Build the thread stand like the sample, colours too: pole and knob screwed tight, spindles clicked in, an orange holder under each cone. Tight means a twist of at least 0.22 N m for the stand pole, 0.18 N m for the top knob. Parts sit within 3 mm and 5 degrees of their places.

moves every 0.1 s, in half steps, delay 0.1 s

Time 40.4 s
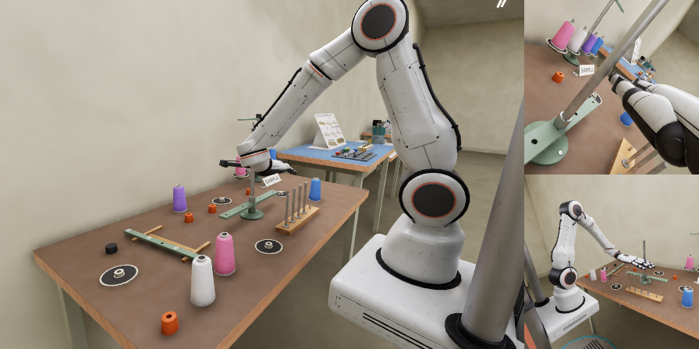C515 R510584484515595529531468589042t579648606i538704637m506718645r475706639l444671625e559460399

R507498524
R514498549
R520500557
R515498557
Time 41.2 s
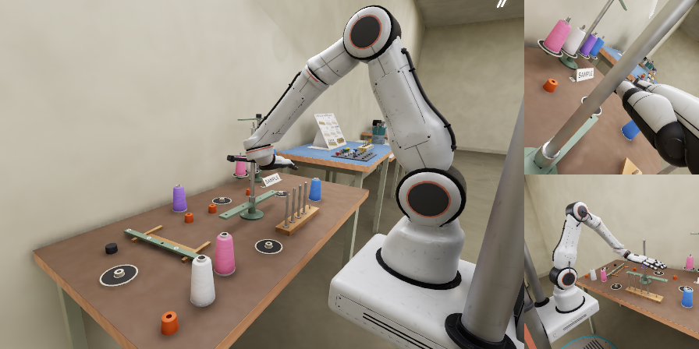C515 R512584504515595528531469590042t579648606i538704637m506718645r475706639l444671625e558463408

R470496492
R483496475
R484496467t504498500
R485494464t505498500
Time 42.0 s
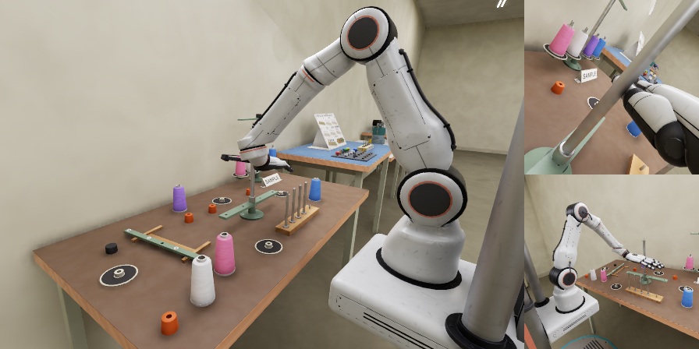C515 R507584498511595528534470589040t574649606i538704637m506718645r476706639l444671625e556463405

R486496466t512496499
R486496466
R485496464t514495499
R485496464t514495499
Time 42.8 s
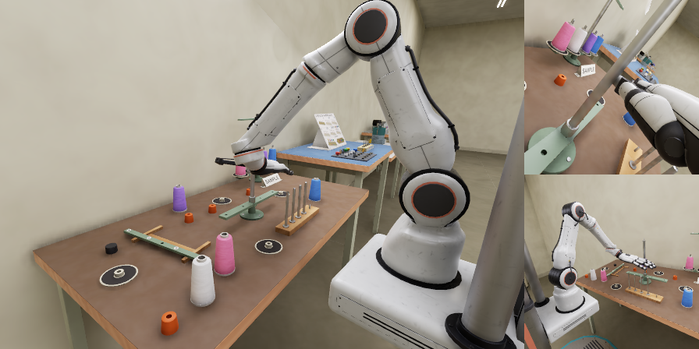C515 R505584486513595528535470589040t576649605i538704637m506718645r475706639l444671625e556462401

R560498485t511495500
R568498482t500500501
R547498487t492503501
R517498496t491504500
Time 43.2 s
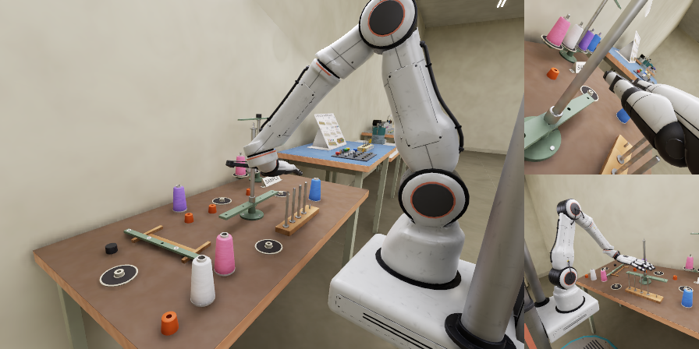C515 R516584482514595529531468589046t588644605i538704637m506718645r475706639l444671625e563458397

hold
Rt497501500
R502496499
R503480501500496500500
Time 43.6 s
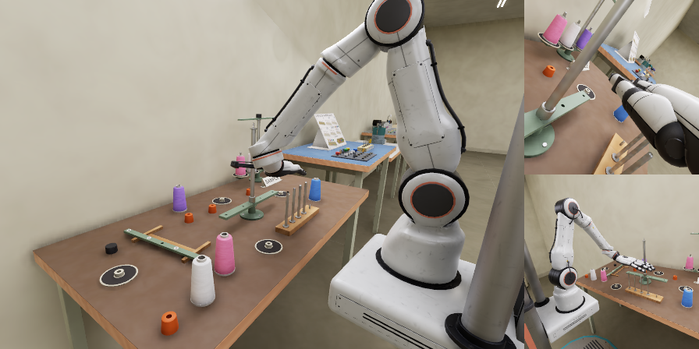C515 R518584482515595529531468589042t579647605i538704637m506718645r475706639l444671625e565458397

R503460501501492502500
R503440501499488503500
R503432501498484504500
R503440501499486503500
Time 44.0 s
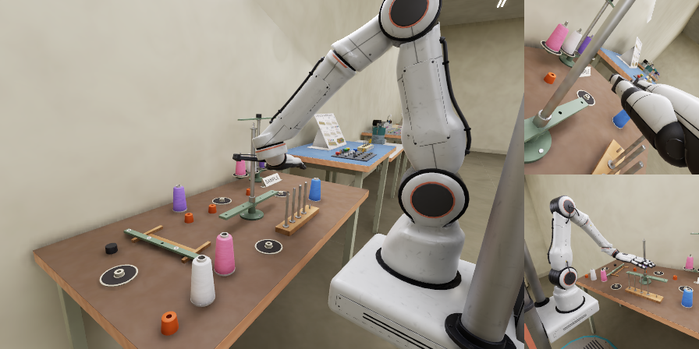C515 R518574482511595530525469592042t579647606i538704637m506718645r475706639l444671625e576454390

R503456501499490503500
R501476502
hold
hold
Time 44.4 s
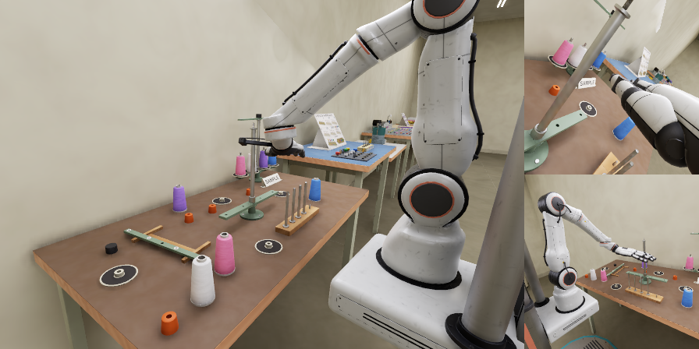C515 R518566482508595529519470593042t579647606i538704637m506718645r475706639l444671625e582453387

hold
hold
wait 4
Rt505497501i499498503m500498502
Rt526474516i494486515m499467524r500488511l500499500
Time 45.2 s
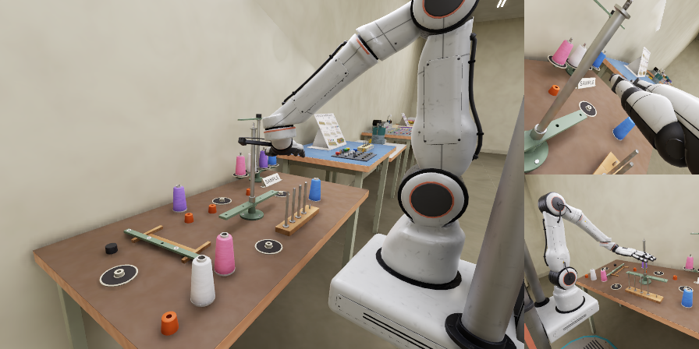C515 R518566482508595530519469593042t579647606i538704637m506718645r475706639l444671625e582453387

Rt530434542i489474525m499400530r502435532l503472517
Rt498396561i486454531m501360482r507374507l515415515
R500498500t437378554i490465521m503392439r510377449l523393472
Rt424407527i495475512m502455441r508431425l517427442
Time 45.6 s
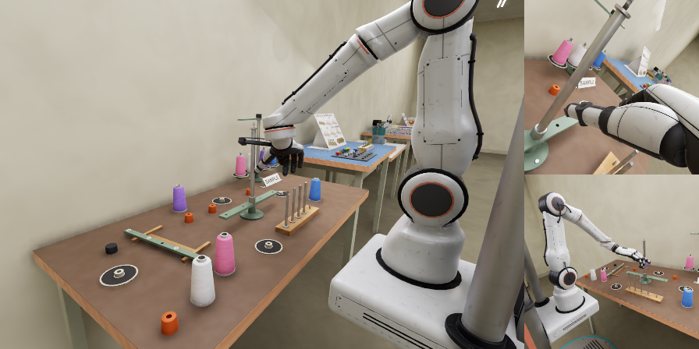C515 R518566482508595529519470593053t584537672i523655674m507570637r483574643l456578637e582453387

Rt442455505l514477453
Rt475479496m501498490l506498483
R502500499t488491497m501500493r500500496l502500492
R502496499t494500500i500491502
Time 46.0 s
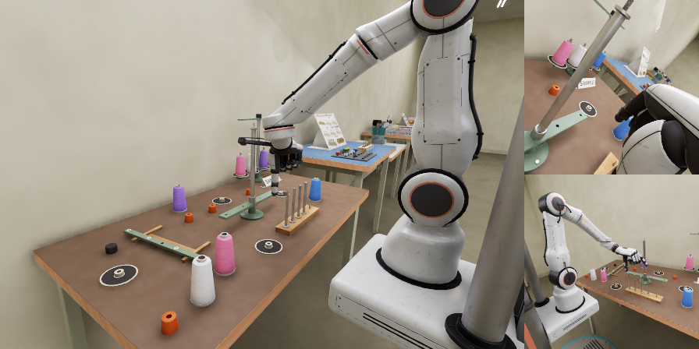C515 R518566482508595530519469593097t524486676i521648676m509562607r486557595l470555588e582453387

R503474501501492502500t497510501i500485502
R502448503501484504500t499515501i500484501l500500499
R503420505497478507500i500488500
R502402511495472511500t500508499i500489500
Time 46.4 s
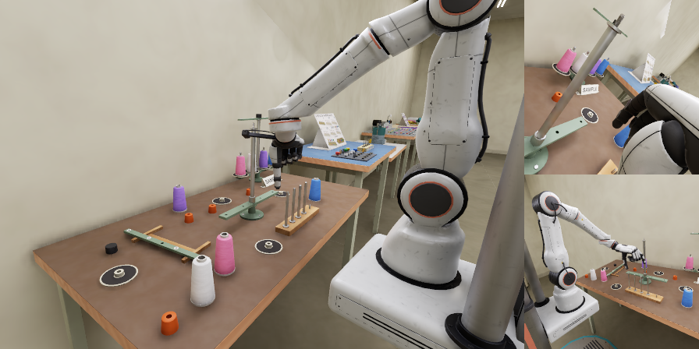C515 R517556483502596530510470595073t521501677i522629678m509562606r486557594l470555585e591453381

R498400518495466513500t500510500i500488500
R497410524495466513500t500511500i500488500
R495430525495470511500t500511500i500489500
R493448525495476511500t500510500i500488500
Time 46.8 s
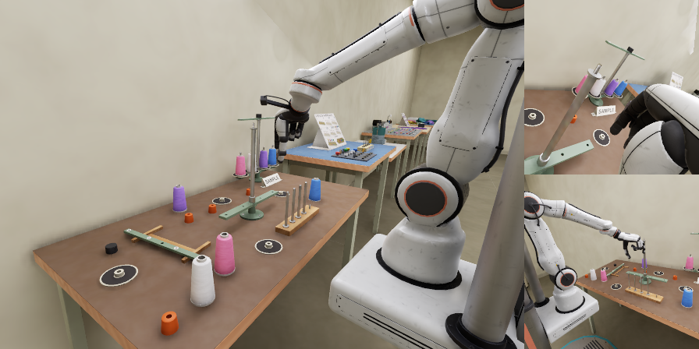C515 R516537487487596524489475596053t521513677i522613678m509562606r486557594l470555585e602454370

R493460525495478511500t500510500i500488500
R494470523497480509500t500510500i500488500
R494478523496482508500t500510500i500495500
R493484522493484507500t500510500i500496500
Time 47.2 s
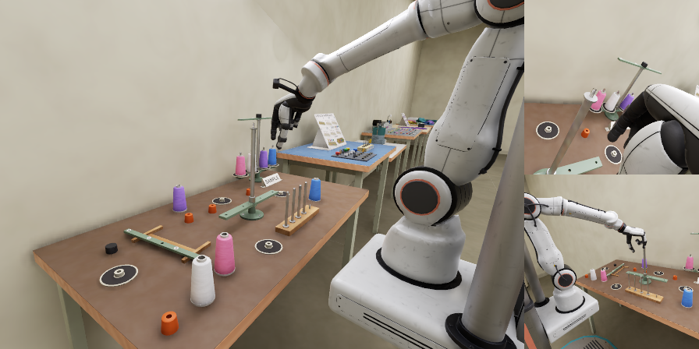C515 R514531491479596518477477595035t521524677i522600678m509562605r486557594l470555585e600454369

R493486522494484509500t500499500
R491490523494482509500t500504499i500492499m500500498r500500499l500500498
R490492524494482509500t500504500i499499500m499500500r499500500l501500500
R487494523494480509500r500500501
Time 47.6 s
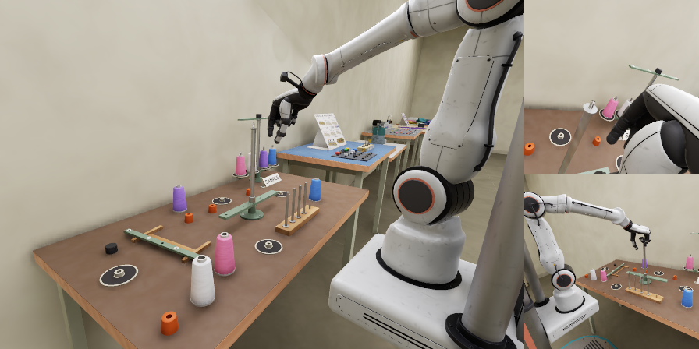C515 R511528496472595510466480592027t521530676i522595678m509562604r486557593l470555584e596453372

R485500525491478508500t500501500i500501500m500500501r500500501l500500501
R484504530488474511500t500502500i500501500
R481512535486472512500
R478520535486470512500
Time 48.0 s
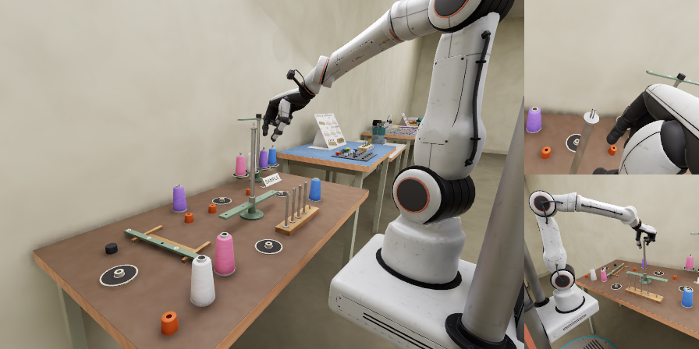C515 R507528502465594497451484586024t522534677i522597678m509562605r486557594l469555585e590453382

R477528533485468513500
R477538533484468511500
R477550530482468510500
R477558526481468508500
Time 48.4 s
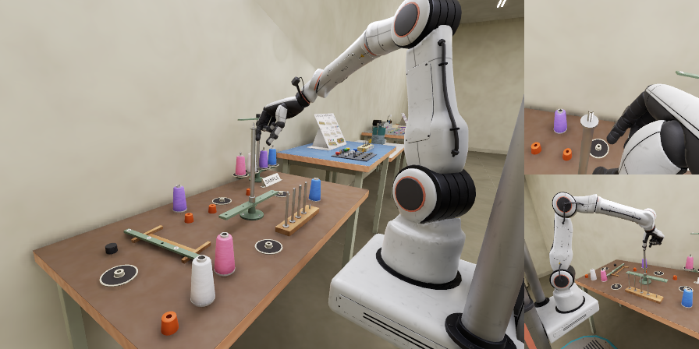C515 R501536509462589474430490571023t522535677i522597678m509562605r486557594l469555585e582458410

R478566525481468508500
R479576519481468508500
R481584518482468505500
R483588514483468504500
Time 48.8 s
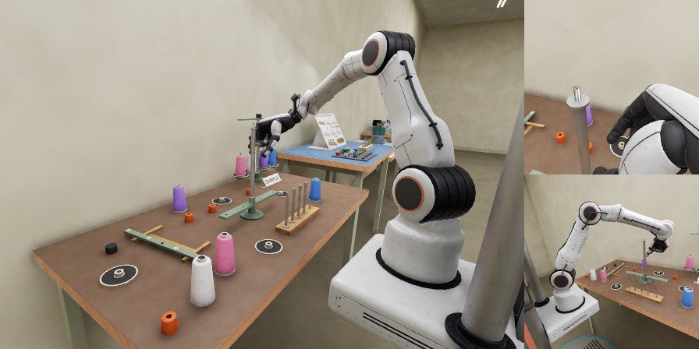C515 R497552513467582453415496552023t522535677i522597678m509562605r486557594l469555585e576472435

R485590510483470504500
R488588508484472501500
R490584507488472501500
R491578504490472500500
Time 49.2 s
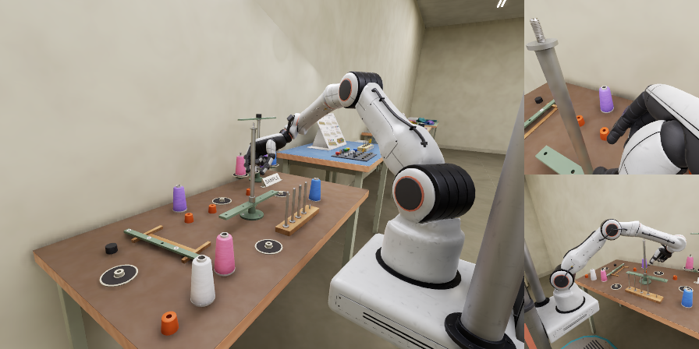C515 R495569514478576439406499533023t522535677i522597678m509562605r486557594l469555585e571488450

R494572502490474500500
R496562501490476500500
R497546499493480500500
R499526498497488499500
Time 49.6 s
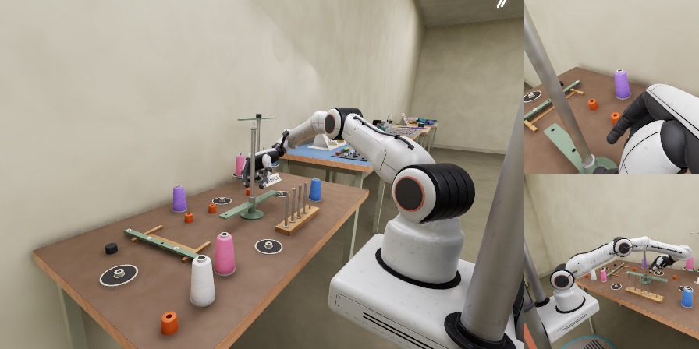C515 R494584515491571430401501514023t522535677i522597678m509562605r486557594l469555585e565513462

hold
hold
hold
hold
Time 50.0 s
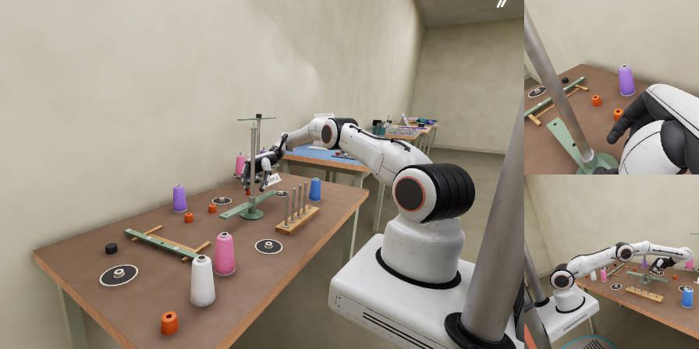C515 R494586515493571430401502511023t522535677i522597678m509562605r486557594l469555585e564521464

hold
hold
R499496496
hold
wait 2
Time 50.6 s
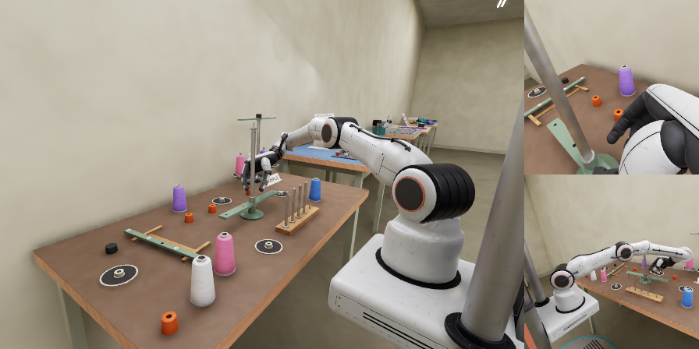C515 R494586514493571430401502511023t522535677i522597678m509562605r486557594l469555585e564520464

R498504482
R495510465499500503500
R495514457
R494520460
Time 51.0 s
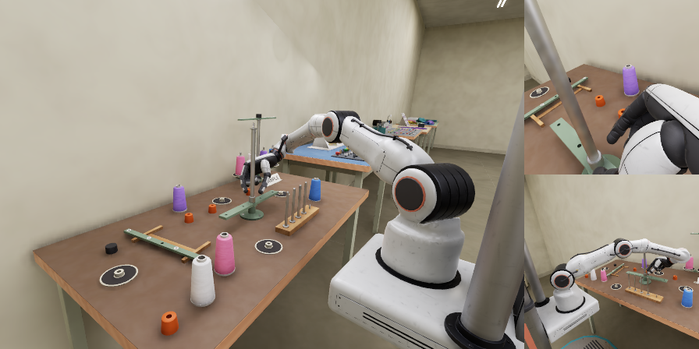C515 R493588510493570429401500511023t522535677i522597678m509562605r486557594l469555585e563515462

R497524471
R499524481
R499514491
hold
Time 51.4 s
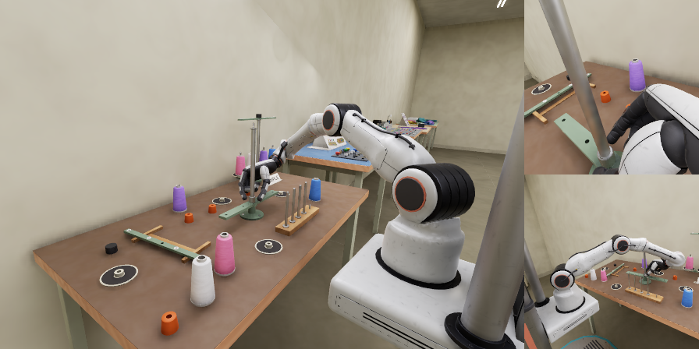C515 R492593504493570429401500511023t522535677i522597678m509562605r486557594l469555585e563510460

hold
hold
R503496498t500505500i500495500
R503496498501498502500
Rt500505500i500494500
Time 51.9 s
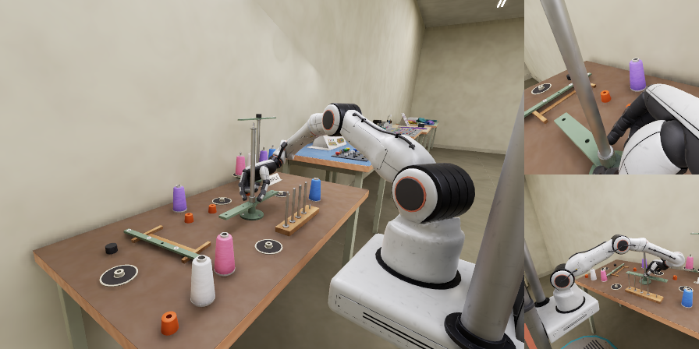C515 R492593504493571429401500511019t522538677i522595678m509562605r486557594l469555585e563510460

Rt500505500i500494500
Ri500494500
Rt499504500i500494500
Rt500501500i500498500
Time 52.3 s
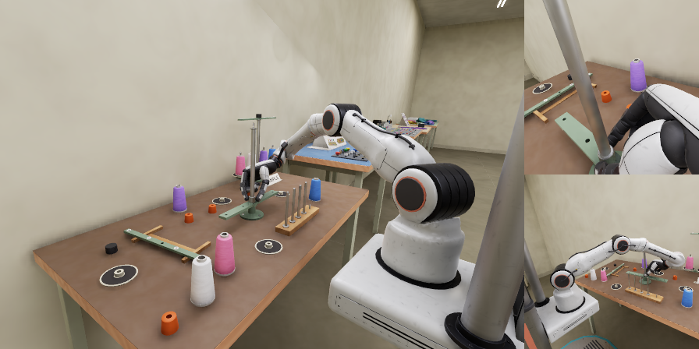C515 R492593504493571430401500510010t521543677i522588679m509562605r486557594l469555585e563510460

Rt501515496i502484495m500500498r500500498l501501498
Rt503530489i505469487m500499495r500500496l501501496
Rt505542482i508459480r500500496
Rm500500495r500500496l501501496
Ri508459481m500500495r500500496l501501496
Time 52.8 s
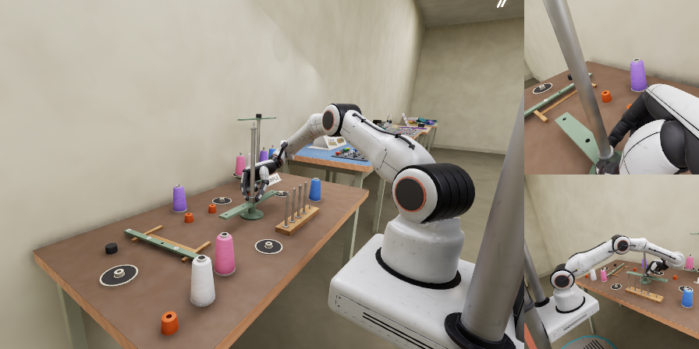C515 R492593504493571430400500510006t522546676i522586678m509562600r486557589l470556580e563510460

Rr500500496
Rm500500496r500501496l500501497
R502496499500502500500m500500496r500501496l500501497
R502496499500510500500
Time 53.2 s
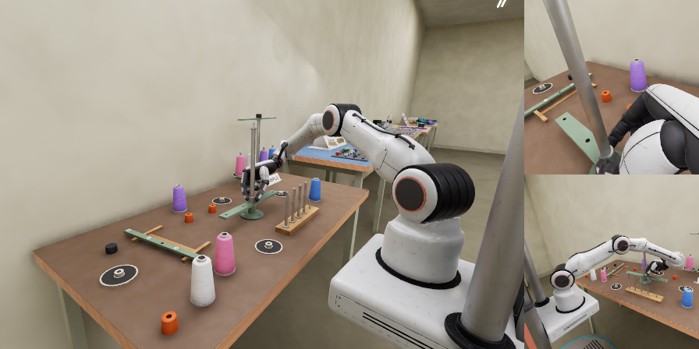C515 R492593504493571430401500510007t522546676i522586678m509562594r486558584l470558576e563510460

R503496498500518500500m500500496r499501496l500501497
R506496498500522500500
R506498498500522500500m500501497r499502498l500501498
R504496499500522500500
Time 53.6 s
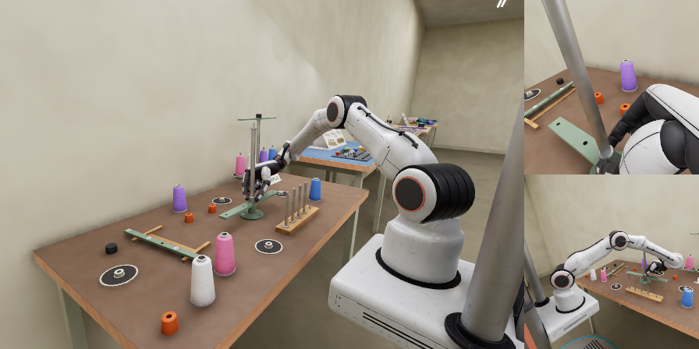C515 R493593504484570431403500523007t521546676i522586678m510562591r486559581l469559573e565504458

R504496499500522500500m500502499r500502499
R506496498503522501500
R506496498503522501500
R503496498500522500500
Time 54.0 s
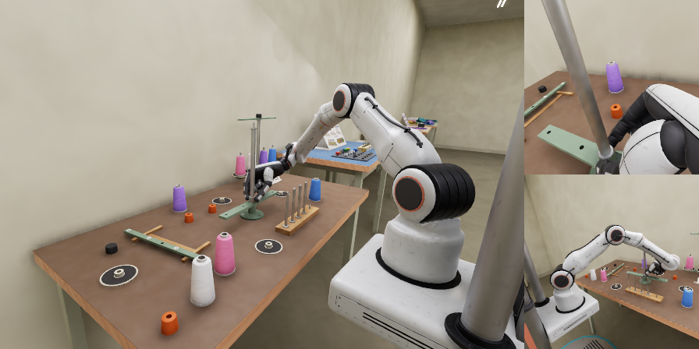C515 R493593504472570435408500539008t521546676i522586678m510564589r486561580l469559572e568496455

R503496498500522500500
R505496497502522499500
R505496497502522499500
R505496497500520500500
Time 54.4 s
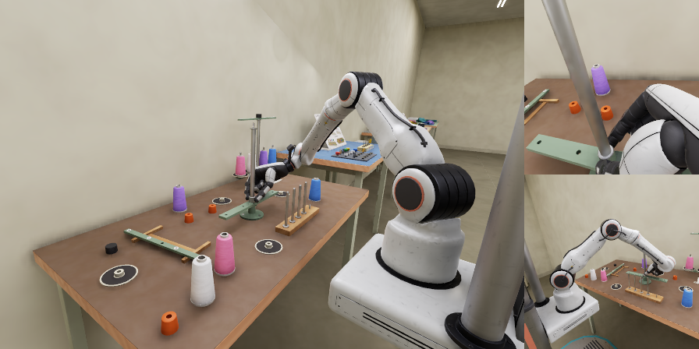C515 R493593504462570440416500554008t521546676i522586678m510564589r486561580l469559572e571488450

R503496498500520500500
R505496497500522500500
R505496497500522500500
R503496498500520500500
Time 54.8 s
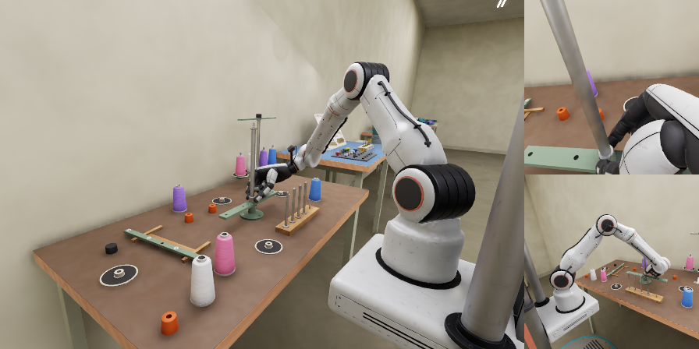C515 R493593504451570448427500568008t521546676i522586678m510564589r486561580l469559572e573481444

R503496498502520499500
R505496497502522499500
R503496498500522500500
R503496498500522500500
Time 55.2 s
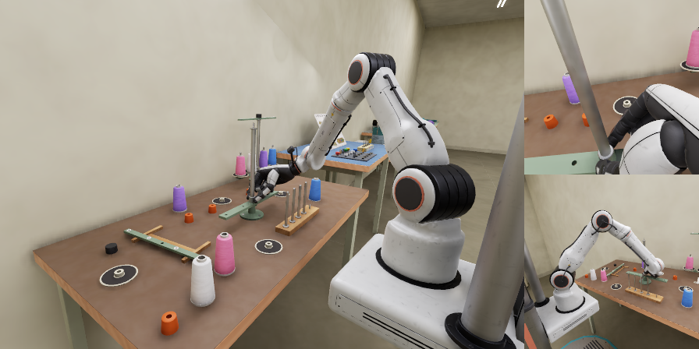C515 R493593503444570456439500579008t521545676i522586678m510564589r486561580l469559572e573476440

R503496498500522500500
R502496496502520499500
R503496498502520499500
R503496498500522500500
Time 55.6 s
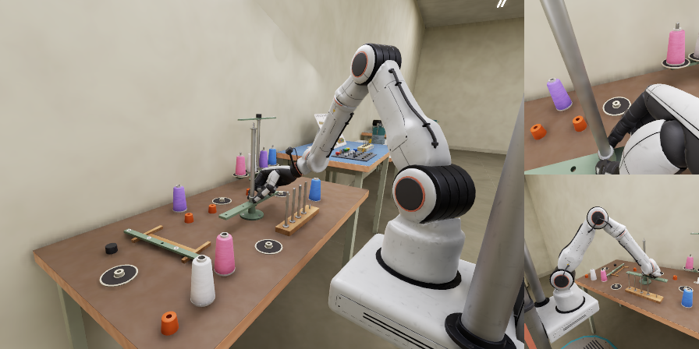C515 R494593503438571466452500588008t521545676i522585678m510564589r486561580l469559572e573472435

R502496496501520502500
R503496498501512502500
R502496499500504500500
hold
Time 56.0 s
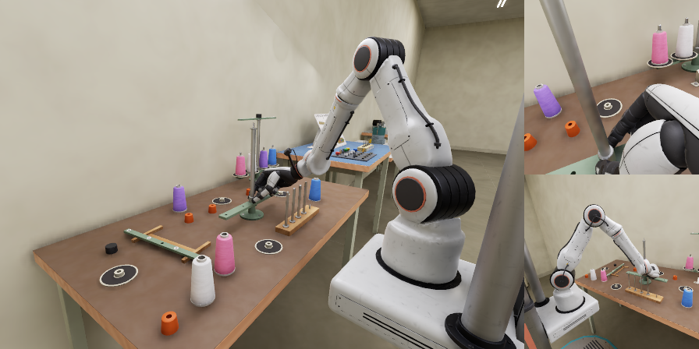C515 R494593503434570472461500592008t521545676i522585678m510564589r486561580l469559572e573470432

hold
Rt503522493i504479492
R503494501t500499500i500499500
Ri500501500
Rt500499500i499501500
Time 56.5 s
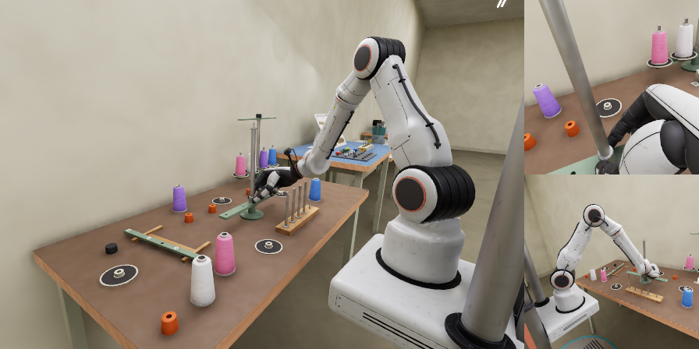C515 R494593503435570472461500592011t521543677i522587678m510564589r486561580l469559572e573470432

R502496499t500500499i499502499
R501498497500498500500t500499500i499502500
R500500500500488500500t501493500i500508500m500497504r500499502l501497503
R498500504500476500500t501492500i500509500m500499505r500497509l501496505
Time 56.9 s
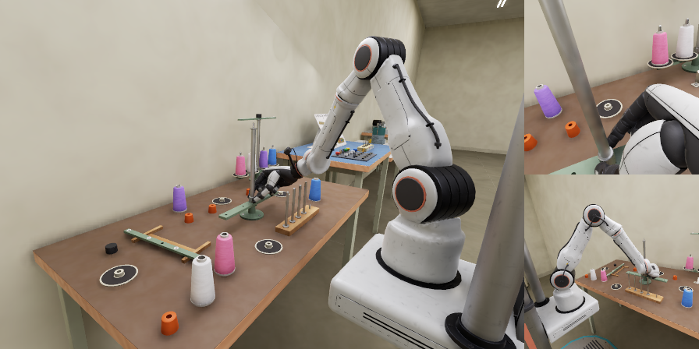C515 R494592503436570470458500591016t521540676i522591678m510563590r486560580l469558573e573471433

R496500505500468500500t500495500m499499510l501498508
R497500502500464500500r500499504l500499505
R498500504500462500500m500500504r500500503l500500503
R498498504500462500500m500500503r500500503l501500502
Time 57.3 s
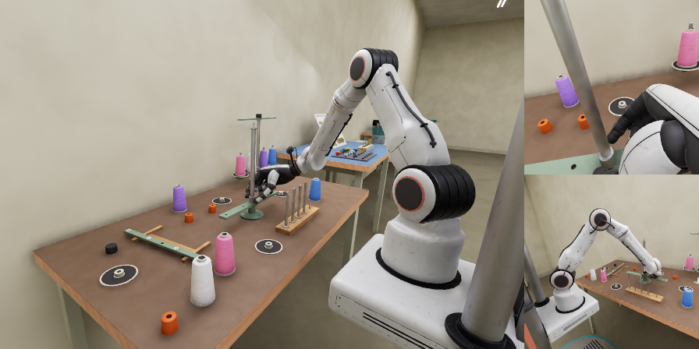C515 R493593504444571456438500579024t521534676i522598678m509562599r486558588l469556580e573475438

R497498502501462502500m500500503l501500502
R495498503501462502500m500500503r500500503l501500503
R495500503500464500500m500500503r500500503
R496498501498464501500m500500503l500500502
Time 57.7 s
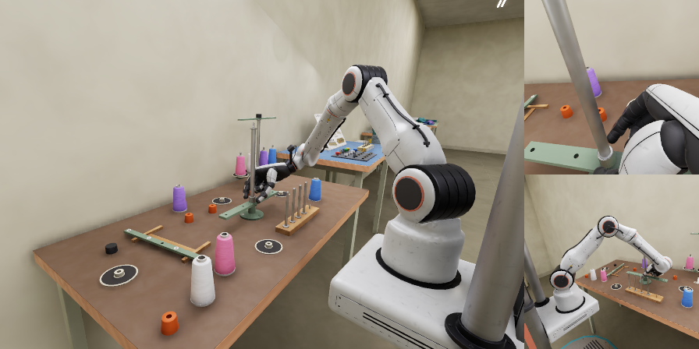C515 R493593504459571443418500558024t521535676i522598678m509562603r486558592l470555583e572484447

R496498501498464501500
R494498502500462500500
R493498500500462500500
R493498500498464501500
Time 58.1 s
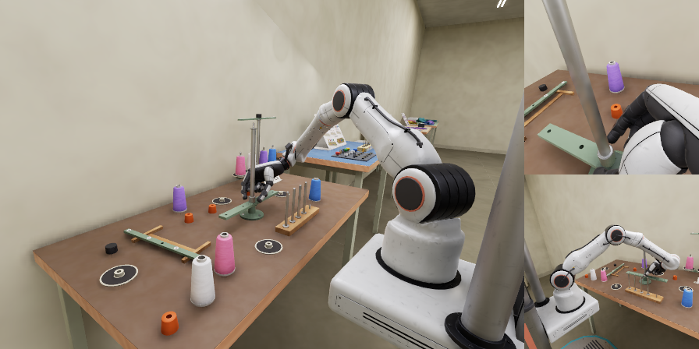C515 R493593504477571433405500532024t521535676i522598678m509562605r486558594l470555585e568496455

R494498499498470501500
R494498499500476500500
R496498498500486500500
hold
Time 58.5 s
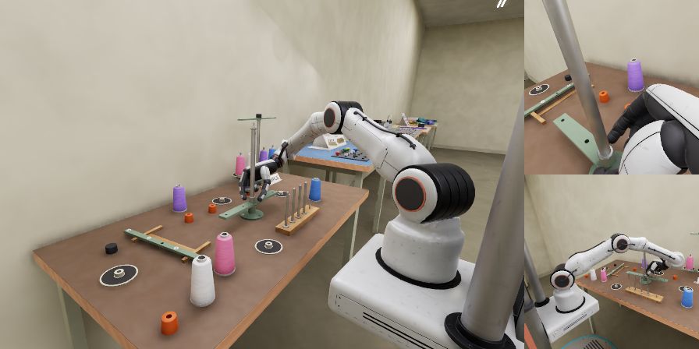C515 R492593504492571430401500511024t521535676i522598678m509562605r486558594l470555585e563509460

hold
hold
Rt500504500i500495500
hold
R501498497500498500500t500504500i500495500
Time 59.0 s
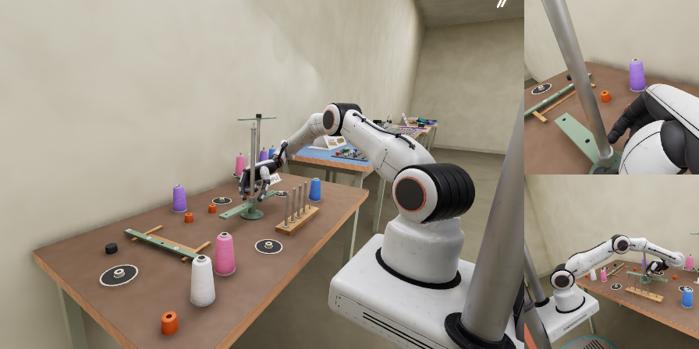C515 R492593504492570429401500511020t521537676i522596678m509562605r486558594l470555585e563510460

Rt500504500i500495500
Ri500495500
R500498500t500504500i500495500
Rt500504500i500495500
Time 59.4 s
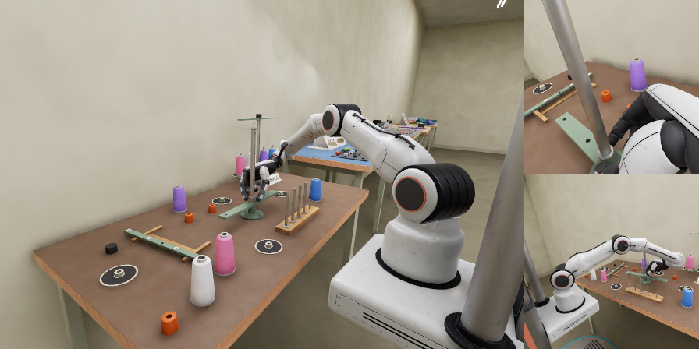C515 R492593504493570429401500510013t522541676i522590678m509562605r486558594l470555585e563510460

Rt500504500i500495500
Rt500506499i501492498l501500499
Rt502522493i504477492m500500497r500500496l501501497
Rt504536486i507464484m500499495l501500496
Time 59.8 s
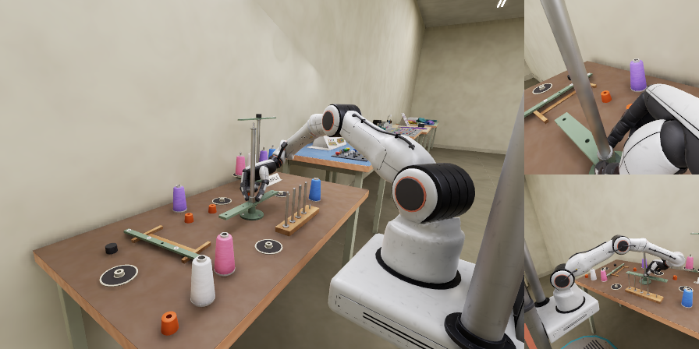C515 R492593504493570429401500510009t522544677i522586678m509562605r486558593l470556584e563511460

Rt504540483i507461481m500500495r500500496l501500496
Rt504541483i508459481m500500495r500500496l501501496
Rm500500496r500500496
Rm500500496r500501496l500501497
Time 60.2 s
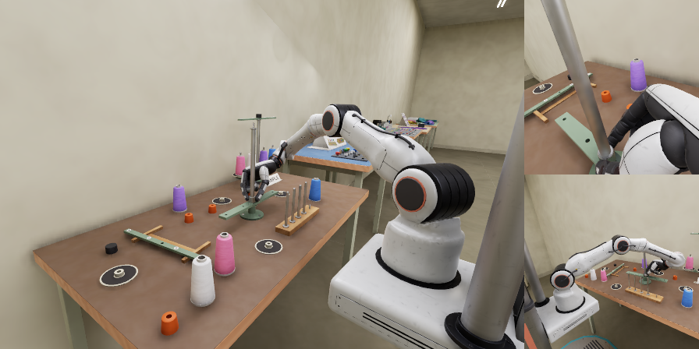C515 R492593504493570429400500510007t521545676i522585678m509562598r486558587l470557578e563511460

Rt505541483m500500496r500501496l500501497
R502498499500502500500m500500496r500501496l500501497
R503498498500510500500m500500496r499501496l500501497
R503498498500520500500m500501496l500501497
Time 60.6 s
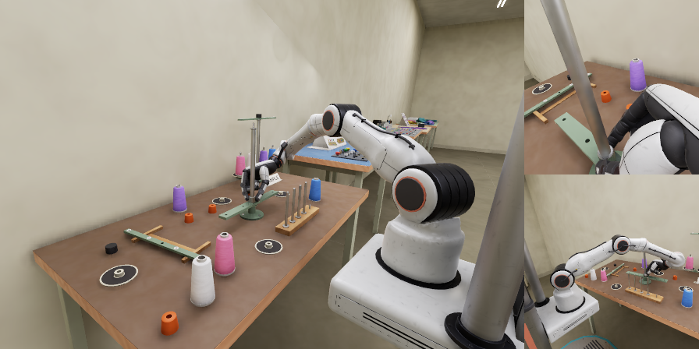C515 R492593504492570429401500511007t521545676i522585678m510562593r486559583l470558575e563510460

R506498498501524502500i508459480r499502498
R506498498501522502500m500502498r500502498l500501499
R503498498500518500500
R502498499500512500500
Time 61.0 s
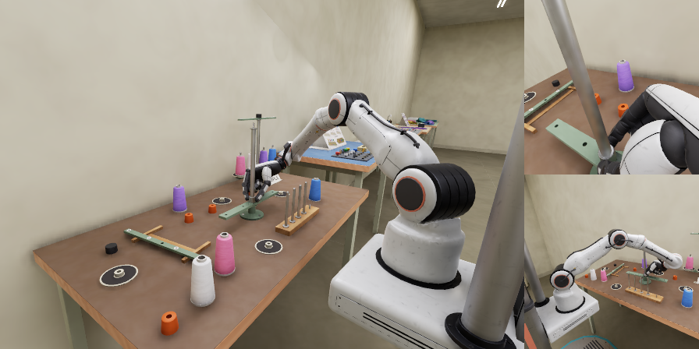C515 R493593504481570431404500526007t518546676i522586678m510564590r486560580l469559572e566502457

R503498501501510502500
R500498500500498500500
R499498498t510539484
hold
